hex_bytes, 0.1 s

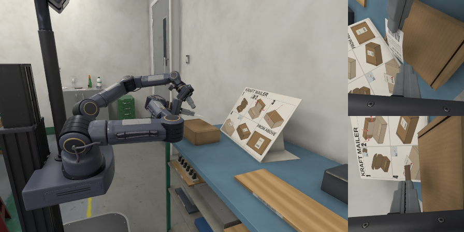R 98 266 1030, 96 27 9, -26 96 -10, 0. L 111 246 1117, 47 70 -54, -46 72 52, 0. Base. Camera 406, 0 26 96, 100 0 0

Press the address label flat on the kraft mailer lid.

81783080F7DD8057F1FFF7F47F783D800800800FFF800800800
